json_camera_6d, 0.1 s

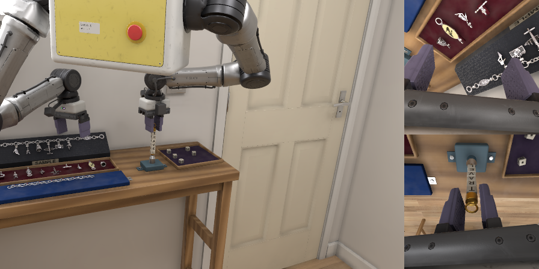R -168 -26 1335, -8 94 32, 77 -15 62, 23. L -432 -12 1292, 4 95 32, -89 -12 45, 94. Base. Camera 567, 8 -94 -32
{"right": {"position": [-0.168, -0.026, 1.335], "rotation": [-0.635, -0.298, 0.713, 0.768, -0.146, 0.623], "gripper": 0.023}, "left": {"position": [-0.432, -0.012, 1.292], "rotation": [-0.463, 0.298, -0.835, -0.886, -0.117, 0.449], "gripper": 0.094}, "base": [0.000, 0.000, 0.000]}

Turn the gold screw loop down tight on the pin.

{"right": {"position": [-0.168, -0.026, 1.335], "rotation": [-0.919, -0.196, 0.342, 0.386, -0.267, 0.883], "gripper": 0.023}, "left": {"position": [-0.432, -0.012, 1.292], "rotation": [-0.463, 0.298, -0.835, -0.886, -0.117, 0.449], "gripper": 0.094}, "base": [0.000, 0.000, 0.000]}
